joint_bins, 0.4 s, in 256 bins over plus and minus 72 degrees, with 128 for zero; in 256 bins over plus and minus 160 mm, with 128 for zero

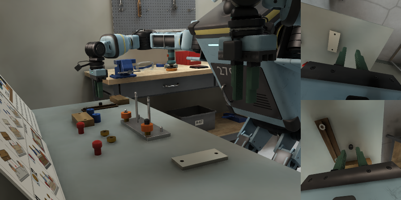R joints 131 68 -105 92 94 -84 23, 513 -459 52, 0 0 -100, 0 -100 0, 30. L joints 141 71 -95 114 -78 100 44, 442 368 168, 0 0 -100, 0 100 0, 27. Torso joints 361. Base. Camera 864 785 290, -43 -88 -21, -89 45 -5

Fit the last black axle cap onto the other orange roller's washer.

121 128 127 128 125 135 128 69 128 128 128 128 128 128 128 62 128 128 128 128
